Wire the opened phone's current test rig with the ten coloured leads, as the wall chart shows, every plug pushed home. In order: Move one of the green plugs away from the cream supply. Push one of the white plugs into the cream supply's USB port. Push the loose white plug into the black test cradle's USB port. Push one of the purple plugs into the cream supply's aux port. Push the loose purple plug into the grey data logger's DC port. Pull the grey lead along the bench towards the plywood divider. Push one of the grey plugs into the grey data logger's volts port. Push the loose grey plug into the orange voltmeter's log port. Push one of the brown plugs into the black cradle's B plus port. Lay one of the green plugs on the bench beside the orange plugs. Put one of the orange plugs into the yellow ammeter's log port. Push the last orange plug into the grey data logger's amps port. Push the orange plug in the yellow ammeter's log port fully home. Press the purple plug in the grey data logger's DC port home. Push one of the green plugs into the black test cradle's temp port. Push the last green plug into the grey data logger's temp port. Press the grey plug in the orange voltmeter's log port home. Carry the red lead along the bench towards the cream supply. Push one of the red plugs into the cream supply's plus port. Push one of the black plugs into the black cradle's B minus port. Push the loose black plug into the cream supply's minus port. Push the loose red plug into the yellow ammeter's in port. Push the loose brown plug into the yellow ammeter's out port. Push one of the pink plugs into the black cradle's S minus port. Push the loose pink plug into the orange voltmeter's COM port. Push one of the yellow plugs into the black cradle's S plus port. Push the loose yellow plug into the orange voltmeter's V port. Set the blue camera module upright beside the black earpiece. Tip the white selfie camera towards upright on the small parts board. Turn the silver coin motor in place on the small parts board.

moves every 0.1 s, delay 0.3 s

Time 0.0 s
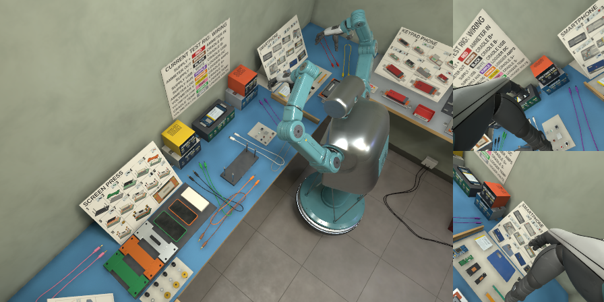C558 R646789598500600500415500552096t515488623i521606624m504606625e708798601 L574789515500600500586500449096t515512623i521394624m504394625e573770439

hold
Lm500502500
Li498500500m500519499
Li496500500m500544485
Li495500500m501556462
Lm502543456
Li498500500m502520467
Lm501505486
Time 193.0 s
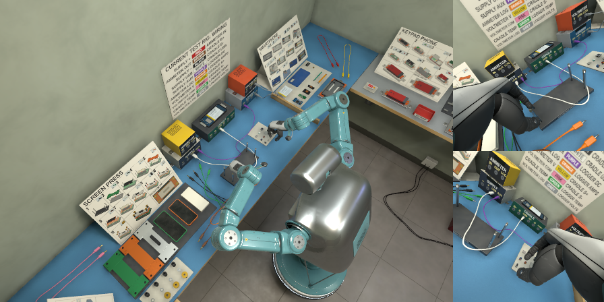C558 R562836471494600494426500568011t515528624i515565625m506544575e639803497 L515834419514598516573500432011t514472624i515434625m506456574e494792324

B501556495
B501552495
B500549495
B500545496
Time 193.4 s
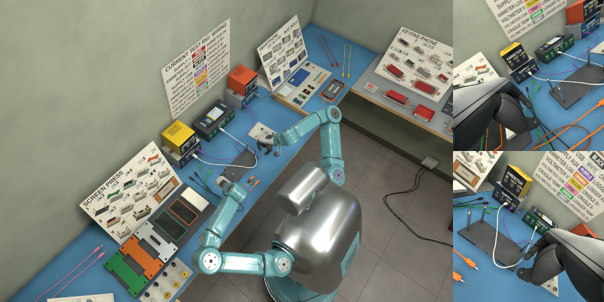C558 R547836451494600494428500569011t515528624i515565625m506544575e626803476 L499834399514598515572500431011t514472624i515434625m506456574e478792306

B500540497
B501534497
B501529497
B500524497
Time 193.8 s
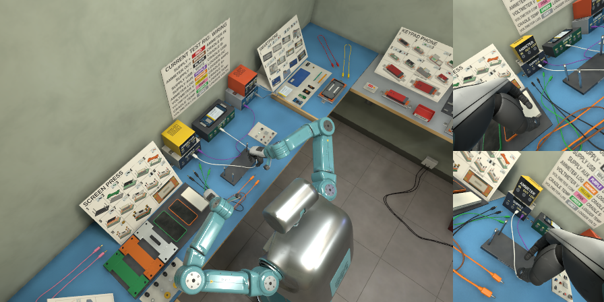C558 R536835435494600494429500570011t515528624i515565625m506544575e615803460 L487834384515598515571500430011t514472624i515434625m506456574e465792292

B500520498
B500514499
B500508499
hold
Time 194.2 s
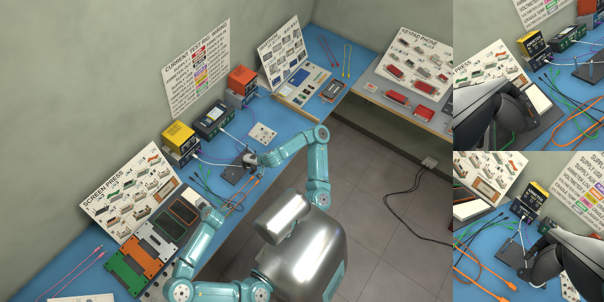C558 R528836426494600494429500571011t515528624i515565625m506544575e609803452 L479834375515598515571500429011t514472624i515434625m506456574e458792284

hold
hold
hold
R499500499 L499500499
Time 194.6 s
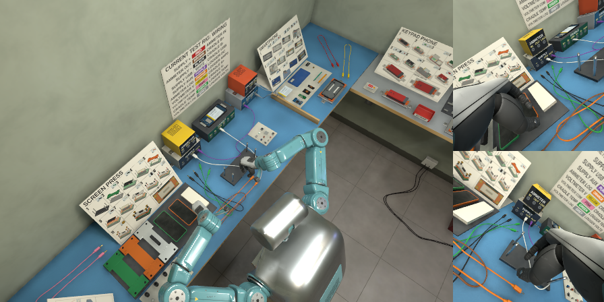C558 R527836425494600494429500571011t515528624i515565625m506544575e608803450 L478834374515598515570500429011t514472624i515434625m506456574e456792283

R496502495499500501500 L497497493
R491504488497499502500 L492494484499498501500
R483508479495498504500 L485488471498497502500
R475511471493497506500 L480484459496496503500
R469514463491496508500 L475480449496495503500
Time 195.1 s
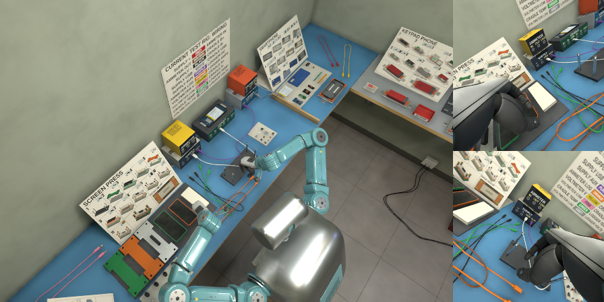C558 R526836423493599493429500571011t515528624i515565625m506544575e606802450 L477833372515598515571500429011t514472624i515434625m506456574e456793280

R466515459490496509500e466503499 L473478444495495503500
R465516457489496509500e463505497 L471477441495495504500
R464516457489496509500e460509495 L471476442495494504500
R464517457489496509500e459513494 L473478446495494503500e510515468
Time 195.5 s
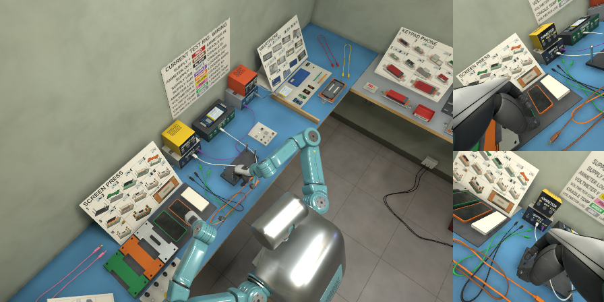C558 R515841410485597481426501567011t515528624i515565625m506544575e593804450 L468826354510599511575500434011t515472624i515434625m506456574e459796262

R464517457489496509500 L477481453495495503500e507515478
R464517457489496509500 L482487466496497502500e503514486
R464516458489496509500 L488492478497498501500
R468515462490497509500 L494496489
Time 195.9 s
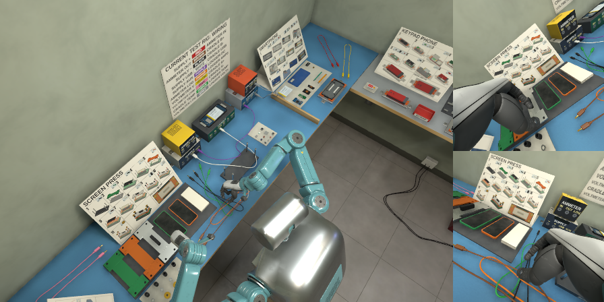C558 R499848391475590466422502562011t515528624i515565625m506544575e576808448 L456817330504600506580500440011t515472624i515434625m506456574e463802247

R472514467492497508500 L498498496
R479510476494498506500
R486506484496499504500
R493503493
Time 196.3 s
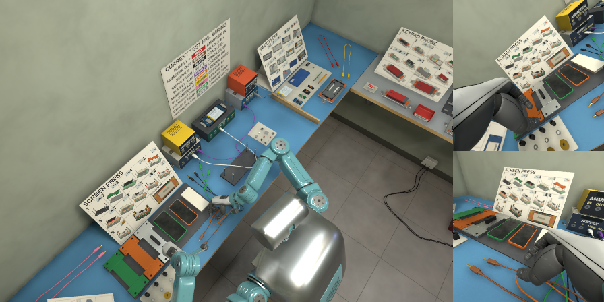C558 R483855371466580450418501557011t515528624i515565625m506544575e561818442 L452814322503600503581500442011t515472624i515434625m506456574e464804245

R498501498
hold
hold
hold
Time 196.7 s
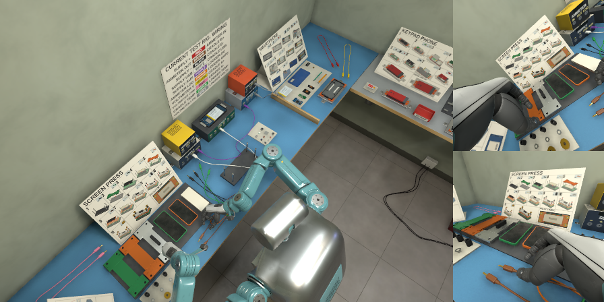C558 R479856367464577447417500556011t515528624i515565625m506544575e557821440 L452814322503600503581500442011t515472624i515434625m506456574e464804245

R497504495500499500500
R493508489
R490512484500498500500
R489514482
R492515486500499500500
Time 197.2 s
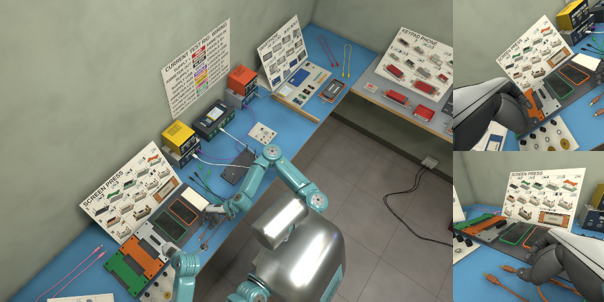C558 R478857366464577447417500556011t515528624i515565625m506544575e555823438 L452814322502600503581500442011t515472624i515434625m506456574e464804245

R495514492
R497512496
R498510497
R499506498
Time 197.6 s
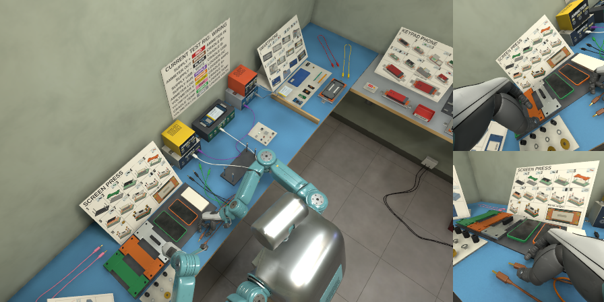C558 R475863360465577446416500554011t515528624i515565625m506544575e550827434 L452814322503600503581500442011t515472624i515434625m506456574e464804245

hold
hold
Rt500502500i500498500
R500501500t499504500i500496500
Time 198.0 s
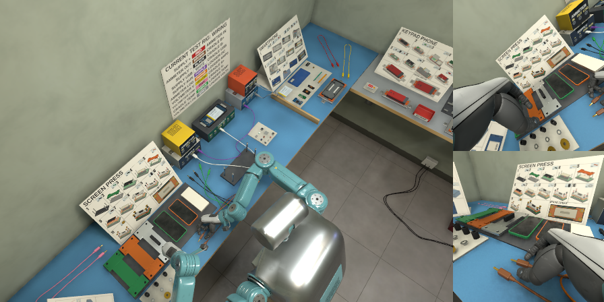C558 R474866358465577446416500554011t516529624i515565625m506544575e550829433 L452814322502600503581500442011t515472624i515434625m506456574e464804245

Ri500495500
Rt499504500i500495500
Rt499504500i500495500
Ri501495500
Rt500504500i501494500
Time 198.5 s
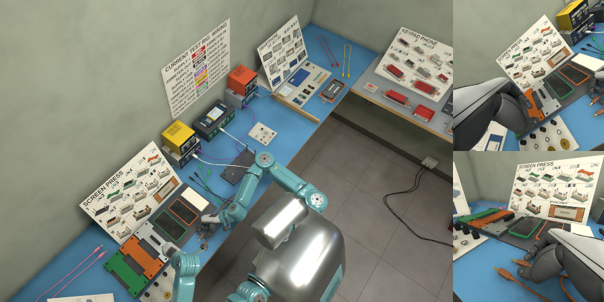C558 R474866358465577446416500554006t516532624i515561626m506544575e550828433 L452814322503600503581500442011t515472624i515434625m506456574e464804245

Rt499504500i501494500
Rt500503499i501495498m500500499
Rt500510496i502489495m500500497
Rt501517493i503484492
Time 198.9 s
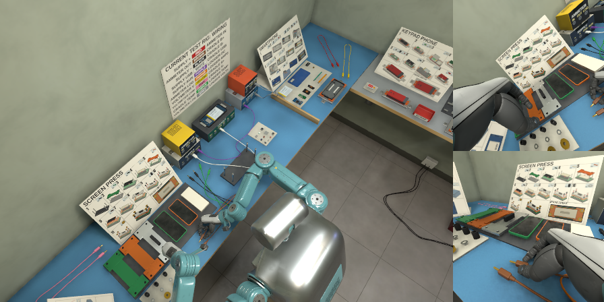C558 R474866358465577446416500554001t516534625i516557626m506544575e550828433 L452814322502600503581500442011t515472624i515434625m506456574e464804245

Rt501519493i503484493m500500497
Rt501515495i502487495m500500497
Rt500509497i500492497m500500497
Rt500507498i499493498m500500497
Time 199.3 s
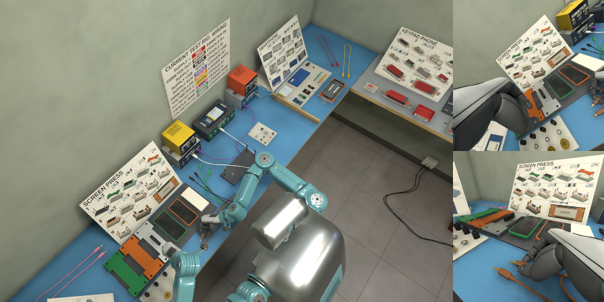C558 R474866358465577446416500554000t516535624i518555625m506544572e550829433 L452814322503600503581500442011t515472624i515434625m506456574e464804245

Rm500500497
R500499501m500500497
R502494502t500509497i501491496m500500497
R504488503499501500500t500508498i501493497m500500497
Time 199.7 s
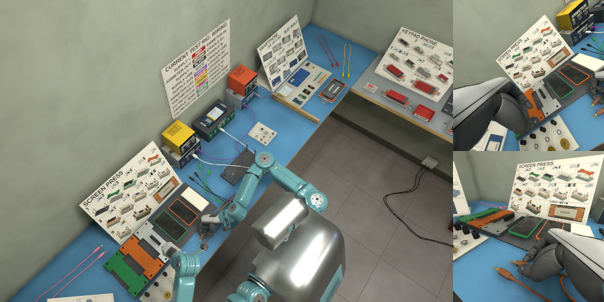C558 R474866358465577446416500554000t516535624i516556625m506544568e550829433 L452814322503600503581500442011t515472624i515434625m506456574e464804245

R507479506499502501500m500500497
R511473511499502501500e512481511
R517467519497500502500m500501498
R522464526496498502500
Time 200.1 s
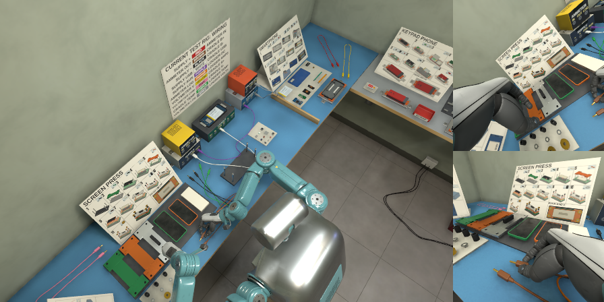C558 R475861360464576446417500555000t516535624i516556625m506544564e551826435 L452814322503600503581500442011t515472624i515434625m506456574e464804245

R525462529495497503500i501491497
R526461529495497503500t501510497i502490497
R526461529495498503500t501512496i502488496
R525462530495498503500t502514495i503486495
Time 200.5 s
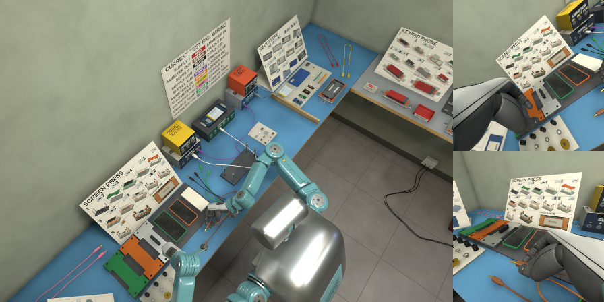C558 R484846370462572442416500554001t516535624i516556625m506545563e565818444 L452814322503600503581500442011t515472624i515434625m506456574e464804245

R526464532496499502500t502515495i503484494
R527466533497501502500t502517494i503483493e551490509
R529469534498502501500e552492506
R530472536499503500500t502514495i500485494e550495502
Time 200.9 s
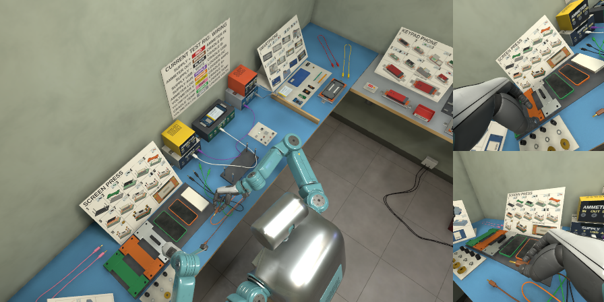C558 R495830382461566436415500552000t516536624i518556625m506545563e586814451 L452814322503600503581500442011t515472624i515434625m506456574e464804245

R530474537499505500500t502512496i500487495e548498499
R530475538500506500500t503514495i501485494e545499496
R531476538500506500500t503516494i503484493
R531477538500507500500t503517494i503483493
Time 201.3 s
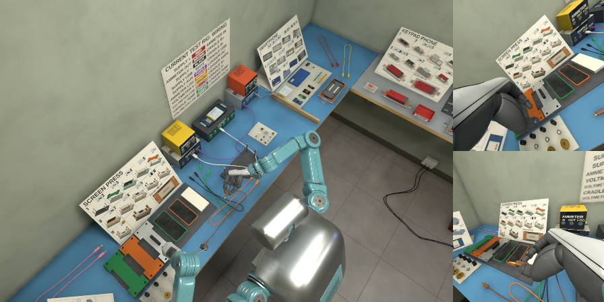C558 R508818397456564437418500557000t515536624i516556625m506545562e607812452 L452814322503600503581500442011t515472624i515434625m506456574e464804245

R531479538500508499500
R532482537500508499500
R532485537500509500500
R532486537500510500500t502514495i501486494
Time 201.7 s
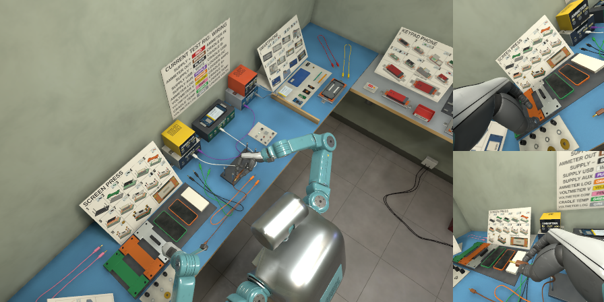C558 R523807416449564443425500566000t516536624i518556625m506545562e624813449 L452814322503600503581500442011t515472624i515434625m506456574e464804245

R531484535500511500500t502508498i500491497
R529481532500511500500t501507498i499493497
R525475527499511501500t502509498i500491497
R521469521499510502500t502508497i501492497
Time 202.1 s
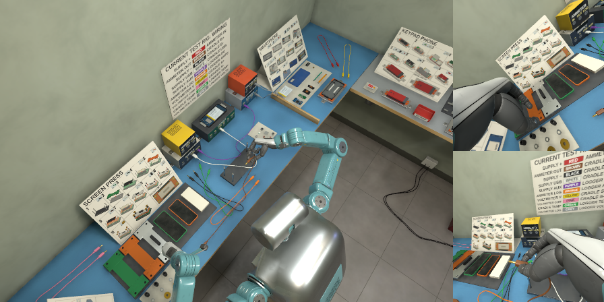C558 R534801429442564449434500575000t516536624i517556625m506545562e636816444 L452814322503600503581500442011t515472624i515434625m506456574e464804245

R515464514498509503500
R509461507498507504500t501510497i502490497
R504459502498506504500t500508497i501492497e486483504
R502459499498505504500t500507498i501493498
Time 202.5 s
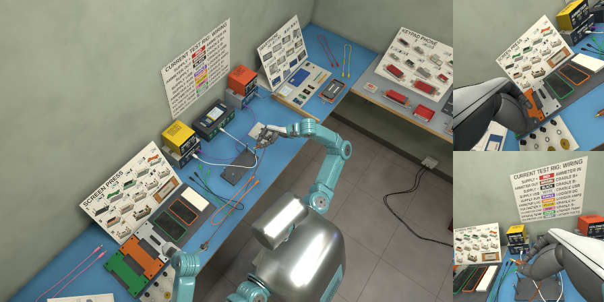C558 R543788439433561457446500584001t518535624i516556625m506545562e638815443 L452814322503600503581500442011t515472624i515434625m506456574e464804245

R502459498498505504500t500508498i501491497
R502460498498505505500t500510497i501490496
R501460498498505505500t500507498i501492497
R501460498498505505500
